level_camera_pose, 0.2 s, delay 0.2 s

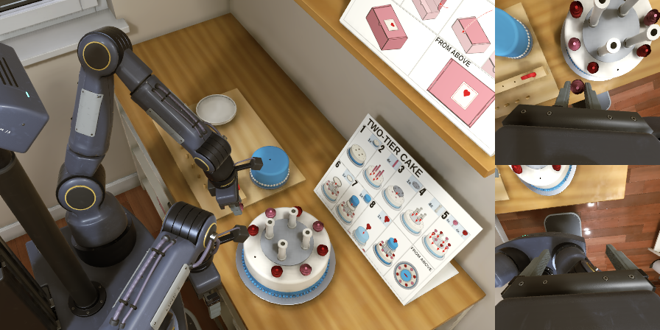R -101 906 415, 0 100 0, 47 0 -88, 110. L -39 1067 712, 23 97 1, 5 0 -100, 26. Base. Camera 1238, -1 78 62, 100 1 0
R475726354500600500547500412110 L490767428523597501505500400026 B500500500

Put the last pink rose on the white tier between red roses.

L499769406523597496485500401025
